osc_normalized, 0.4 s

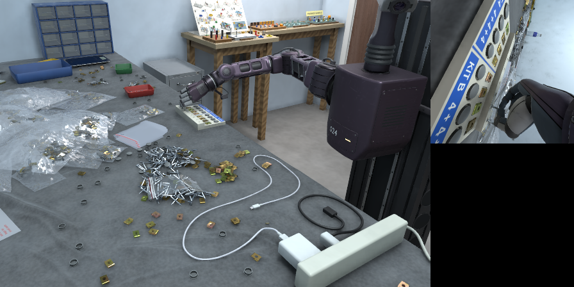R 441 -519 41, 69 -49 -53, 58 81 1, 0, tips 15 33 90, 16 45 92, 6 37 57, -8 35 51, -18 34 46. Base. Camera 726 705 512, -29 -84 -45, -95 32 1

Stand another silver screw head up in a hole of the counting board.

[-0.001, -0.002, -0.034, 0.000, 0.000, 0.000, 1.00, 0.000, 0.000, 0.000, 0.000, 0.000, 0.000, 0.000, 0.000, 0.000, 0.000, 0.000, 0.000, 0.000, 0.000, 0.000, 0.000, 0.000, 0.000]
